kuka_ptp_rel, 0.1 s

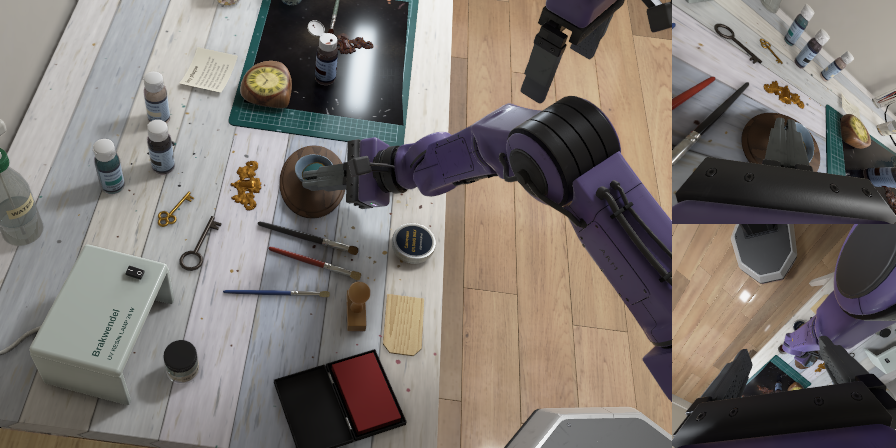R joints 143 -2 71 66 105 120 -158, 417 76 403, 0 0 -100, 0 100 0, 94. L joints 114 -9 16 82 -103 -54 2, 688 173 43, 77 38 -52, 61 -68 41, 3. Torso joints 665. Camera 173 791 1024, 36 -48 -80, -74 -67 7

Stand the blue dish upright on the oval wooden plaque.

R: PTP_REL {A1 0.03, A2 0.03, A3 0.02, A4 0.06, A5 0.01, A6 -0.01, A7 0.04}
L: PTP_REL {A1 0.05, A2 0.01, A3 0.00, A4 0.08, A5 -0.09, A6 0.05, A7 0.03}
L: GRIP(14.1)
